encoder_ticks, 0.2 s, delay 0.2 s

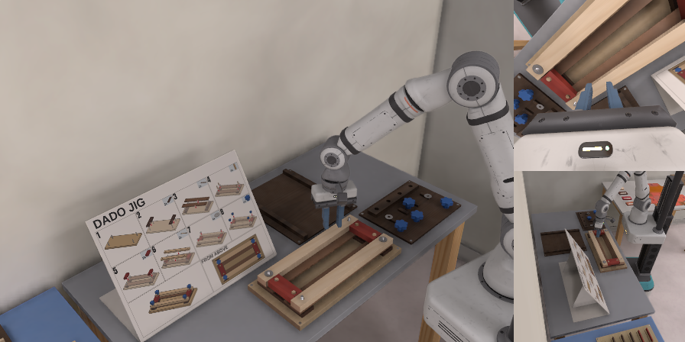R joints -38 21 114 0 45 57, 428 287 960, 0 0 -100, 33 94 0, 26. Torso joints 492. Base. Camera -525 1032 1922, 73 -40 -55, -50 -87 -4
1618,2290,3348,2053,2555,2696,26,492,0,0,2048

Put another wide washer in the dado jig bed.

1749,2233,3437,2048,2524,2426,26,492,0,0,2048
